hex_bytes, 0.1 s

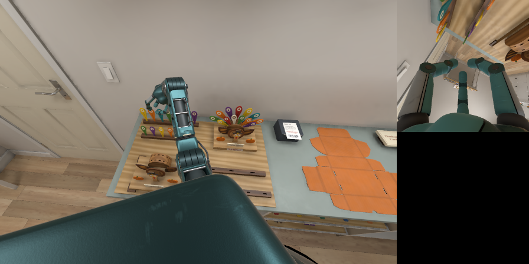R -204 537 534, -56 82 8, -10 2 -99, 22, tips 0 -20 153, 17 10 153, -17 10 153. Base. Head 73 54. Camera 798, 0 80 59, 100 0 0

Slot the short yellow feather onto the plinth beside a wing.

83C807857800800800D9C800800800800800800800800800800800800800800
